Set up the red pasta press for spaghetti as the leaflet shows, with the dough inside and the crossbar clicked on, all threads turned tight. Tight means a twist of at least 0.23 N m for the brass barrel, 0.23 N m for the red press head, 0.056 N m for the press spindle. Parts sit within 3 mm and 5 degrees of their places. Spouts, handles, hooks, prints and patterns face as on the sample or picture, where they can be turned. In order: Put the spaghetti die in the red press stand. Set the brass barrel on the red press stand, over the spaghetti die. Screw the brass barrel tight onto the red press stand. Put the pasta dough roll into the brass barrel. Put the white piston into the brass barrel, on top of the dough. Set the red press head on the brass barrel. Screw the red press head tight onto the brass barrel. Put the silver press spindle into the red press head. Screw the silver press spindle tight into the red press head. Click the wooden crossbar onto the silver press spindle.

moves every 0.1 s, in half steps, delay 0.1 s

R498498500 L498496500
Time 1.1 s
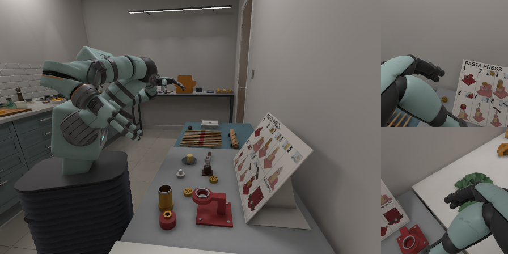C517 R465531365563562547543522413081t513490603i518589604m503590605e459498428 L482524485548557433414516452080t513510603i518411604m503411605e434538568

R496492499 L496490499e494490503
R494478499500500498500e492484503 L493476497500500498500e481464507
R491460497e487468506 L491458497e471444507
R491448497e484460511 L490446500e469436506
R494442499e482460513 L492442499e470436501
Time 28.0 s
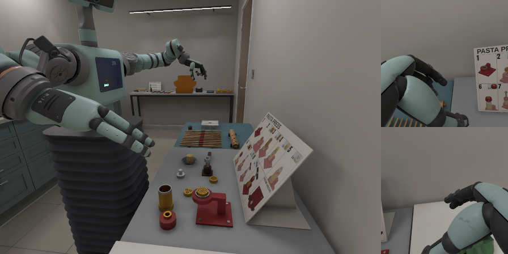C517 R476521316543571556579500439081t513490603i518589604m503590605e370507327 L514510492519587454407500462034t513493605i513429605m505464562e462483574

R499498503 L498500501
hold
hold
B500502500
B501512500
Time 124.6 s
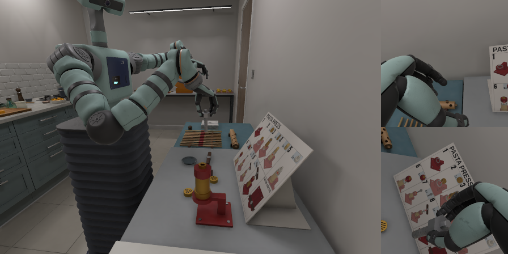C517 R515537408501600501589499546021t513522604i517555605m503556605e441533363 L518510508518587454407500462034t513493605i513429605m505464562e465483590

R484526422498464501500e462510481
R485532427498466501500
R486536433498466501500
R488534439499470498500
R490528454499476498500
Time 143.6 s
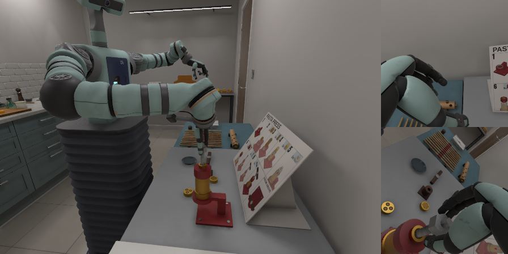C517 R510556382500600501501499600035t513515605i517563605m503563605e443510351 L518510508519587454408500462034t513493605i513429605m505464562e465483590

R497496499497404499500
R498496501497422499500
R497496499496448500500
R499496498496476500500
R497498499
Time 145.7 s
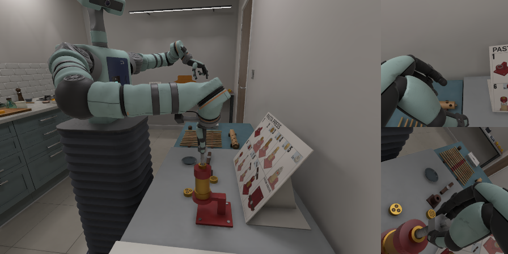C517 R510556382499600499520501598021t512523604i518556605m503557605e435510347 L518510508518587454407500462034t513493605i513429605m505464562e465483590

R498498501502606499500
R498498501500606500500
R497498502500606500500
R498500504500606500500
R498500504499606498500
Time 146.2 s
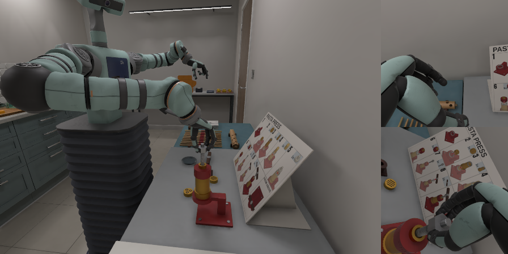C517 R511557383499600500593501535021t512523604i518556605m503557605e425503341 L518510508518587454408500462034t513493605i513429605m505464562e465483590

R498498501499606498500
R500498500499606498500
R500498500499608498500t503512497
R498498501497608499500
R500498500497604502500
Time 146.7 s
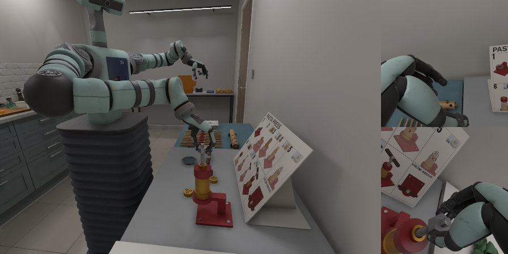C517 R511557383500600501580501440021t513523604i518556605m503557605e437510348 L518510508519587454408500462034t513493605i513429605m505464562e465483590

R500496500497588502500
R498496501496568500500
R498496501497538499500
hold
R498496501498502501500
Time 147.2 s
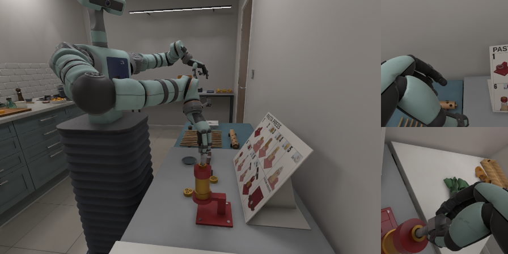C517 R511557382500600500530500405021t513523604i518556605m503557605e448509355 L518510508518587454407500462034t513493605i513429605m505464562e465483590

hold
hold
R498496501500498500500t502510497i499493498m500496499
R498496501500496500500t501503500i500498500m500499500
R498496501500494500500t500499500i500501500m500501500
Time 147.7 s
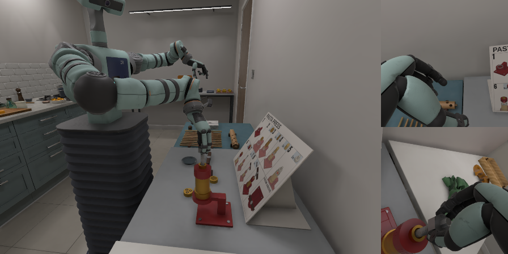C517 R511557382500600500531500405021t513523604i518556605m503557605e449509355 L518510508519587454408500462034t513493605i513429605m505464562e465483590

R498496501500490500500t500499500i500501500m500501500
R498498501500478500500t500498500i500502500m500502500
R498498501500462500500t500498500i500502500m500503500
R496498500500442500500t500495500i500505500m500505500
R496498500500424500500m500503500
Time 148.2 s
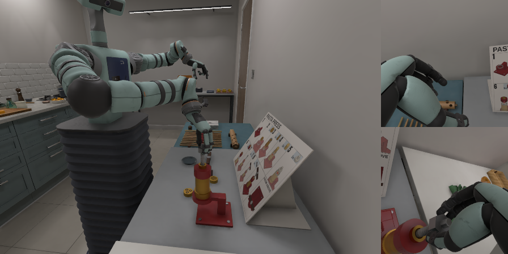C517 R511557383499600500552500415027t513520605i518559605m503560605e442511351 L518510508518587454407500462034t513493605i513429605m505464562e465483590

R496496500502410499500
R496496500502402499500
R496498500500396500500m501501500
R497498499502394499500
R497496499503396501500
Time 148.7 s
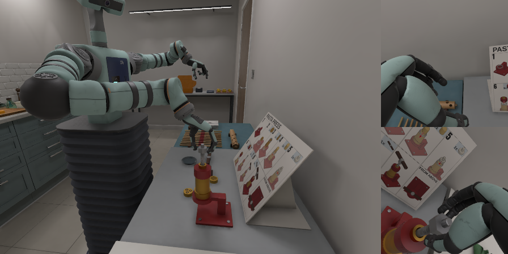C517 R511557383499600499599501488034t513516604i518563605m503563605e426506342 L518510508519587454407500462034t513493605i513429605m505464562e465483590

R496496498502396499500
R499496498502398499500
R499496498503398501500
R497496499503396501500
R498496501502396499500
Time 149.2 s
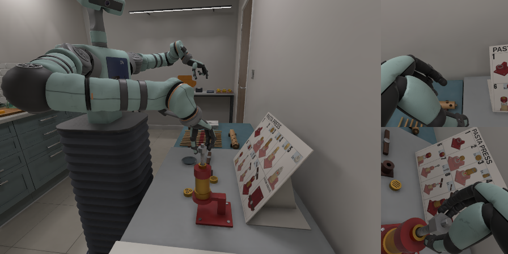C517 R510557382499600499566501575035t513516604i518563605m504563605e429507343 L518510508519587454408500462034t513493605i513429605m505464562e465483590

R498496501502396499500
R498496501500396500500
R498496501498394501500
R497496499497398499500
R497496499497414499500
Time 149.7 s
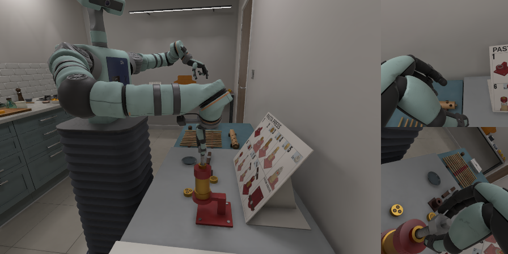C517 R510557382500600501474499597035t513516605i518563605m504563605e449509355 L518510508519587454408500462034t513493605i513429605m505464562e465483590

R497496499498432501500
R497496499498462501500
R497496499497488499500
R497498499497498499500
hold
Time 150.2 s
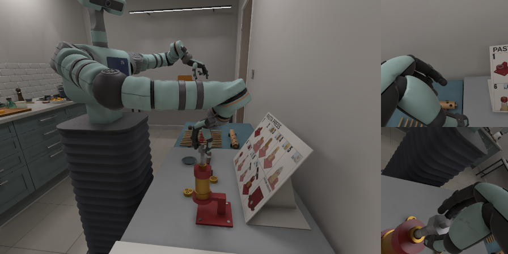C517 R510557382500600501438499578035t513516604i518563605m504563605e456508361 L518510508519587454408500462034t513493605i513429605m505464562e465483590

Rt500503500i499497500m500497500
R497496499498502501500t500505500i499495500m500495500
R497496499498504501500
R498498501500506500500t499505500i500495500m500495500
R497498502500510500500t499504500i500495500m500495500
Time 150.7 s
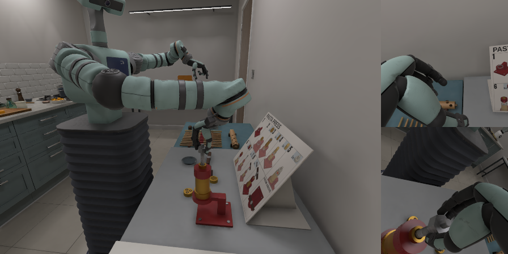C517 R511557382500600500439500579026t513520604i517559605m504559605e456508361 L518510508518587454408500462034t513493605i513429605m505464562e465483590

R496496500500516500500t500501500i500499500m500495500
R497498499500524500500t500499500m500495500
R498498501500550500500t501504499i500497499m500499499
R497498502499576498500t501509498i500493499m500498499
R496498500499592498500t501515496i500490497m500497498
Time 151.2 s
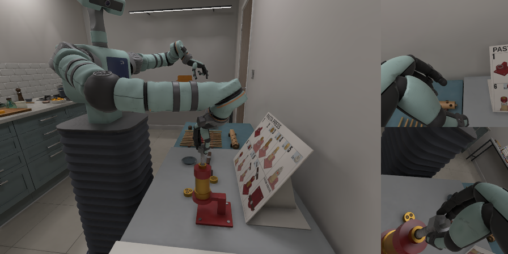C517 R510557382499600500467500594023t513520605i518557605m504555605e447509354 L518510508518587454407500462034t513493605i513429605m505464562e465483590

R497498499502602499500t501515496
R498498501502606499500m500496498
R498498501502606499500i499492498
R498498501501606497500m500495499
R498498501499606498500
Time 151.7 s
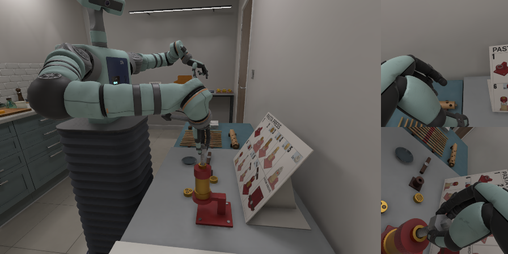C517 R510557382500600499558501581020t513523604i518556605m504556605e428507343 L518510508519587454408500462034t513493605i513429605m505464562e465483590

R498498501500606500500
R499498503502604499500
R499498503502606499500
R500498500499606498500
R500498500499606498500
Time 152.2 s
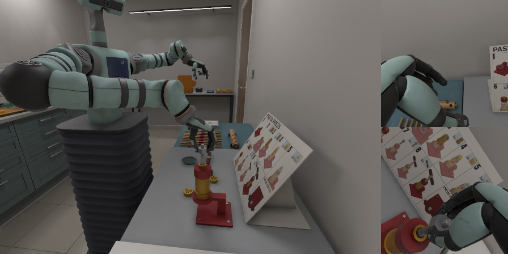C517 R511558383499600500600501495020t513523604i518556605m503556605e428505342 L518510508518587454408500462034t513493605i513429605m505464562e465483590

R499498498499608498500
R499498498497608499500t499512497i500491498m500494498
R499498498497604499500
R499496498498588501500
R497496499498568501500
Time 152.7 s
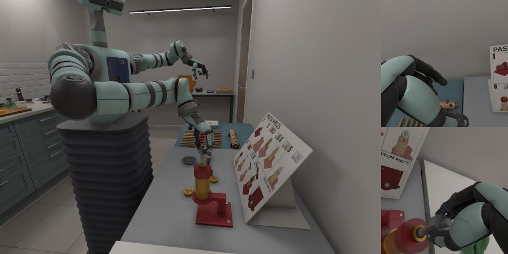C517 R511558383500600501552500414020t513523604i518555605m503555605e445511353 L518510508518587454408500462034t513493605i513429605m505464562e465483590

R497496499497538499500
hold
hold
hold
R496496500500498500500t500510497i499494498m501496498
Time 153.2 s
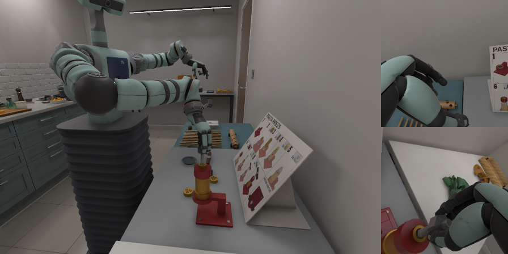C517 R511558383500600500530500405020t513523604i519555605m503555605e449509355 L518510508519587454408500462034t513493605i513429605m505464562e465483590

R496496500500496500500t500503499i500498499m500499499
R496496500500494500500t500499500i500501500m500501500
R496496500500488500500t500499500i500501500
R497496499500476500500t499498500i500502500m500502500
R497498499500462500500t499498500i500502500m500502500
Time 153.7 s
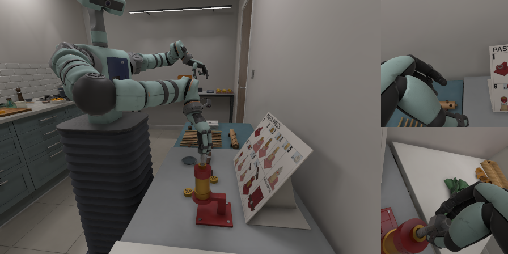C517 R511557383500600500537500407023t513521604i519557605m503557605e446510354 L518510508518587454407500462034t513493605i513429605m505464562e465483590

R496498500500444500500t499494500i500506500m500506500
R496498500500426500500t499493500
R497498499502410499500t500495500i499504500
R497496499502400499500t500498500
R496496500500396500500t500501500
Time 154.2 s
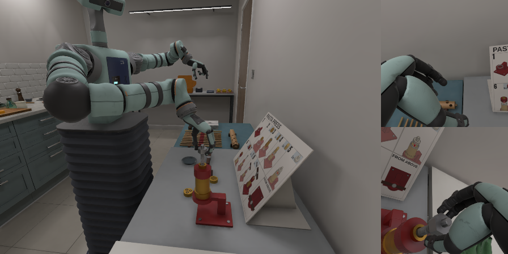C517 R511558383500600500587500450036t513515604i518563605m503563605e432510345 L518510508518587454407500462034t513493605i513429605m505464562e465483590

R497496502502396499500t500501500
R497498502503396501500
R497496499503396501500
R499494498502396499500
R499496498503398498500
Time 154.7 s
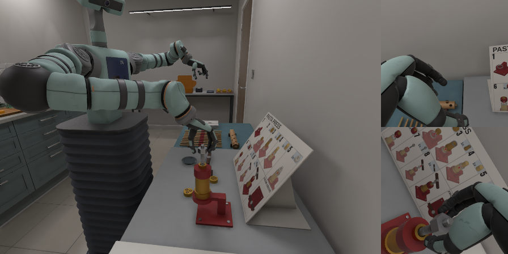C517 R510558383499600499589501545035t513515604i518563605m503563605e425503341 L518510508519587454408500462034t513493605i513429605m505464562e465483590

R499496498502398499500
R497496499502396499500
R498496501502396499500
R498496501500396500500
R498496501498396501500
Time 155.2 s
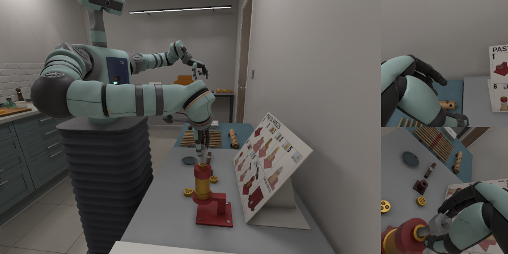C517 R510558382501600501514499599035t513515604i518563605m503563605e440510349 L518510508519587454408500462034t513493605i513429605m505464562e465483590

R498496501498398501500
R498496501498412501500
R498496501497434499500
R497496499497462499500
hold
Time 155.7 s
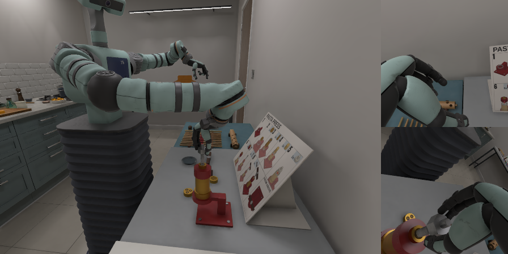C517 R511558382500600501440499580035t513515604i518563605m503563605e455508361 L518510508518587454408500462034t513493605i513429605m505464562e465483590

hold
hold
hold
hold
R498496501500502500500t500505500i500495500m500495500
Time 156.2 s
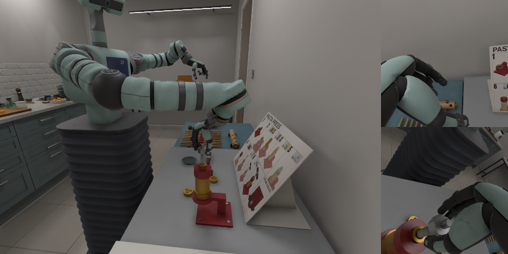C517 R510558382500600501438499579035t513515604i518563605m503563605e456508361 L518510508519587454408500462034t513493605i513429605m505464562e465483590

R498496501500504500500
R497498499500506500500t500505500i500495500m500495500
R496498500500510500500t500504500i500494500m500495500
R496496500500516500500t500499500i500495500m500495500
R497498502500524500500i500494500m500495500
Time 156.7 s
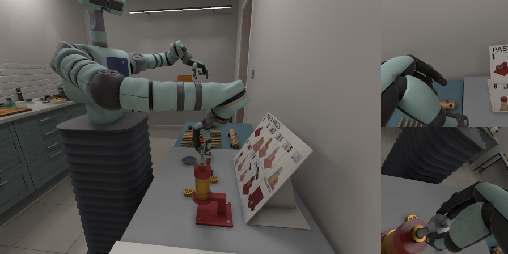C517 R510557382500600501445499584024t512519605i518556606m503556606e454508359 L518510508518587454408500462034t513493605i513429605m505464562e465483590

R497498502499550498500t500502500i500498500m500499500
R496498500500576500500t501508499i500496499m500499499
R497498499500592500500t501514497i499494498m500498499
R499498498500602500500t501516496i499492497m501496498
R498498501500606500500e423486454
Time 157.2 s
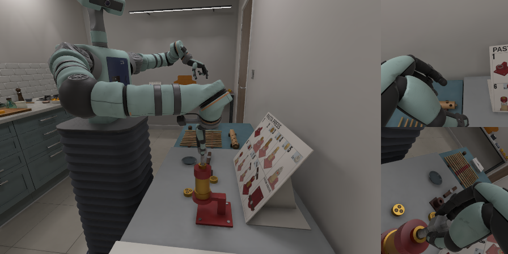C517 R510558382500600500513501599020t513522604i518554606m503555605e439510349 L518510508519587454407500462034t513493605i513429605m505464562e465483590

R498498501499606498500i500490497m501493498
R500498500501606497500
R500498500501606497500
R498498501500604500500
R498500501500604500500
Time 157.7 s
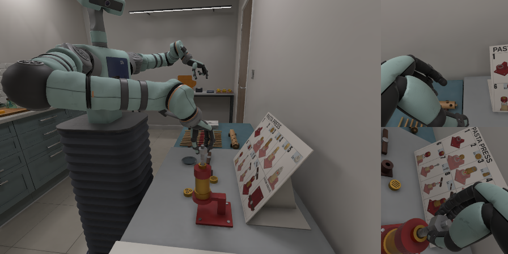C517 R511558383499600499590501543019t513522604i519553605m504555606e425502341 L518510508519587454408500462034t513493605i513429605m505464562e465483590

R497498499501606497500
R499498498501606497500
R499498498499606498500
R499498498497608499500
R499498498498608501500
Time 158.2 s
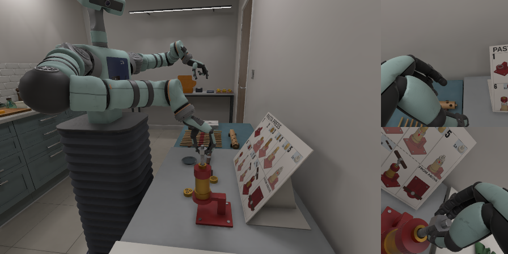C517 R511558383500600501585500448019t513522604i519553605m504555606e434508346 L518510508519587454408500462034t513493605i513429605m505464562e465483590

R497498499498604501500
R497496499497588499500
R496496498496566500500
R493496497498538501500t505512497m500491496
R492496498498514501500
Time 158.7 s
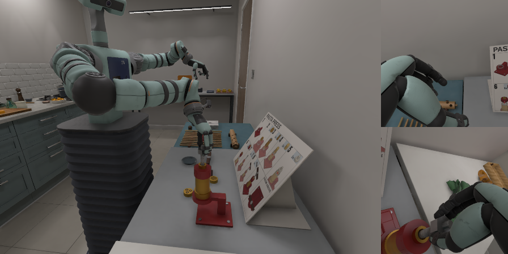C517 R512558383500600500532500405018t509523604i519551605m504557606e449508355 L518510508518587454408499462034t513493605i513429605m505464562e465483590

Rt508513497i498494498
hold
Rt506510498i499496498m499493497
Rt502503499i500498499m500498499
Rt499500500i501500500m500501500
R491494496500502500500t499498500i500501500
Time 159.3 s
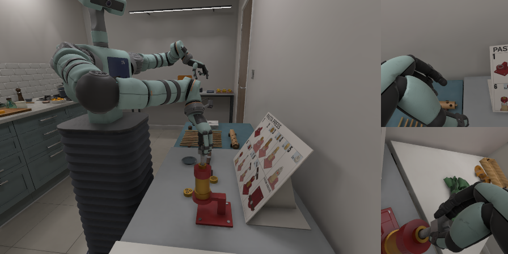C517 R512558383500600500531500405020t510522604i520552605m504558606e449508355 L518510508518587454408499462034t513493605i513429605m505464562e465483590

Rt499498500i499502500m500501500
Rt499497500i499502500m500502500
Rt500494500i499507500m500505500
Rt502492500i499512499m500508499
Rt503494500i499512499m499506499
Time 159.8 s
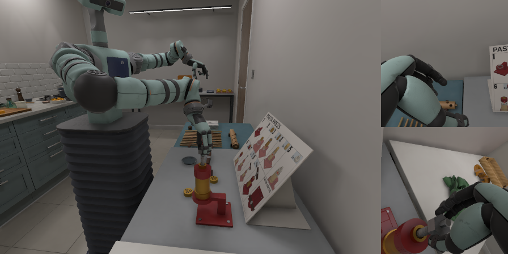C517 R511558382500600500530500405033t509516604i520560605m505563606e449508355 L518510508519587454407500462034t513493605i513429605m505464562e465483590

Ri498507500
Ri498501501m499500500
hold
Rt501499500
R498494501i500499500
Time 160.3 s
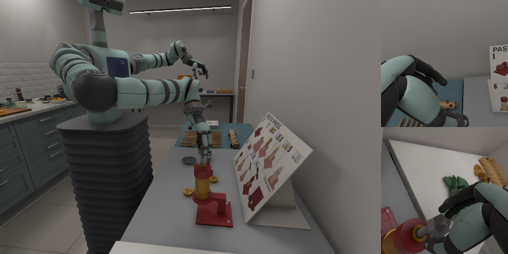C517 R511558382500600500530500405040t512513604i518566606m503566605e449508355 L518510508518587454408500462034t513493605i513429605m505464562e465483590

R498492501
R497490499500494500500
R497490499500488500500
R497486499500480500500
R497482499500472500500
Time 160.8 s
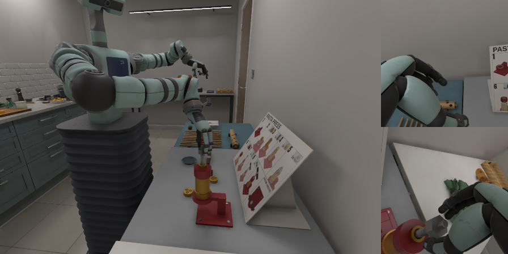C517 R511556382500600500539500408040t513513604i518566606m503566605e447508354 L518510508518587454408500462034t513493605i513429605m505464562e465483590

R496480500500466500500
R498478501500464500500
R503472505502466499500
R511468514501468497500
R535476540502474496500
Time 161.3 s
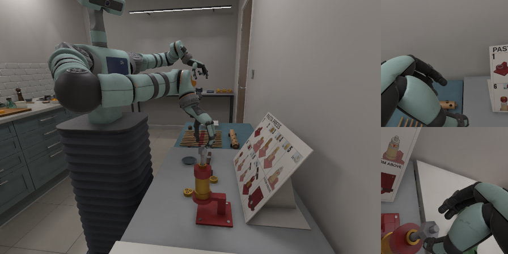C517 R513550384501600500566500425040t513513604i518566606m503566605e442507350 L518510508519587454408500462034t513493605i513429605m505464562e465483590

R554486567506482494500
R557498582507484493500
R551508591507484493500
R540518593507484493500
R533524593507484493500
